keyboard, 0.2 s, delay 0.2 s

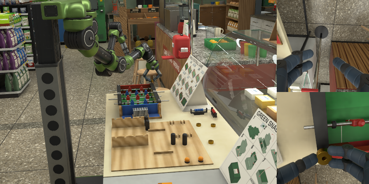R 69 656 2267, -6 100 -1, -99 -6 -8, 15, tips 0 -16 129, 12 16 130, -12 16 131. L -105 511 2586, 35 94 0, -2 1 100, 35, tips 0 27 145, 12 -26 147, -12 -26 146. Base. Camera 1559, -1 31 95, 100 4 0

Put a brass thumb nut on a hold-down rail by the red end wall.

R> f3 s1 x15
